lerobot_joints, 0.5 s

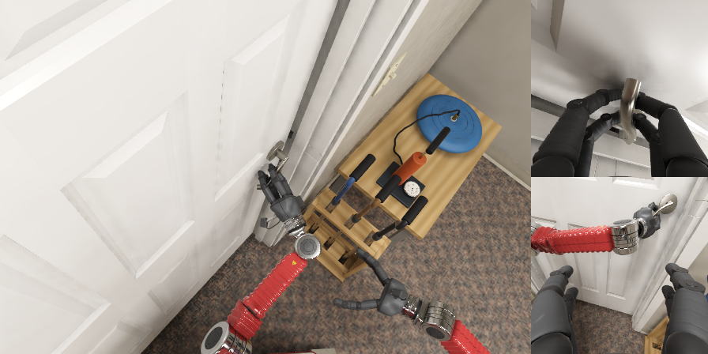R joints 11 45 -23 137 58 -37 69, 440 -72 850, 53 80 -28, 85 -51 15, 126, tips 18 -74 147, 18 74 147, -18 74 147, -18 -74 147. L joints 45 6 -45 84 -62 -70 -71, 732 143 899, 90 42 13, -33 44 83, 0, tips 18 8 144, 18 -2 142, -18 2 140, -18 12 145. Torso joints 310. Camera 257 316 1891, 41 -15 -90, -6 -99 14
{"right_j1.pos": 10.6, "right_j2.pos": 45.2, "right_j3.pos": -23.0, "right_j4.pos": 137.3, "right_j5.pos": 57.6, "right_j6.pos": -37.4, "right_j7.pos": 69.4, "right_grip.pos": 100, "right_thumb_x.pos": 18.4, "right_thumb_y.pos": -73.8, "right_thumb_z.pos": 146.7, "right_index_x.pos": 18.4, "right_index_y.pos": 73.6, "right_index_z.pos": 146.7, "right_middle_x.pos": -18.4, "right_middle_y.pos": 73.6, "right_middle_z.pos": 146.7, "right_ring_x.pos": -18.4, "right_ring_y.pos": -73.6, "right_ring_z.pos": 146.7, "left_j1.pos": 45.0, "left_j2.pos": 6.4, "left_j3.pos": -44.9, "left_j4.pos": 83.9, "left_j5.pos": -62.2, "left_j6.pos": -69.5, "left_j7.pos": -71.4, "left_grip.pos": 0, "left_thumb_x.pos": 18.1, "left_thumb_y.pos": 8.3, "left_thumb_z.pos": 143.6, "left_index_x.pos": 18.4, "left_index_y.pos": -2.4, "left_index_z.pos": 142.1, "left_middle_x.pos": -18.4, "left_middle_y.pos": 1.7, "left_middle_z.pos": 139.9, "left_ring_x.pos": -18.4, "left_ring_y.pos": 11.8, "left_ring_z.pos": 144.7, "t1.pos": 310.4}

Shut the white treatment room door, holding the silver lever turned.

{"right_j1.pos": 10.8, "right_j2.pos": 45.4, "right_j3.pos": -23.0, "right_j4.pos": 137.0, "right_j5.pos": 58.0, "right_j6.pos": -37.2, "right_j7.pos": 69.3, "right_grip.pos": 100, "right_thumb_x.pos": 18.4, "right_thumb_y.pos": -73.8, "right_thumb_z.pos": 146.7, "right_index_x.pos": 18.4, "right_index_y.pos": 73.6, "right_index_z.pos": 146.7, "right_middle_x.pos": -18.4, "right_middle_y.pos": 73.6, "right_middle_z.pos": 146.7, "right_ring_x.pos": -18.4, "right_ring_y.pos": -73.6, "right_ring_z.pos": 146.7, "left_j1.pos": 43.6, "left_j2.pos": 5.2, "left_j3.pos": -46.6, "left_j4.pos": 84.6, "left_j5.pos": -63.8, "left_j6.pos": -70.5, "left_j7.pos": -71.3, "left_grip.pos": 0, "left_thumb_x.pos": 18.9, "left_thumb_y.pos": -7.0, "left_thumb_z.pos": 137.1, "left_index_x.pos": 18.4, "left_index_y.pos": 12.2, "left_index_z.pos": 133.6, "left_middle_x.pos": -18.4, "left_middle_y.pos": 12.5, "left_middle_z.pos": 133.1, "left_ring_x.pos": -18.4, "left_ring_y.pos": -13.0, "left_ring_z.pos": 132.3, "t1.pos": 309.8}
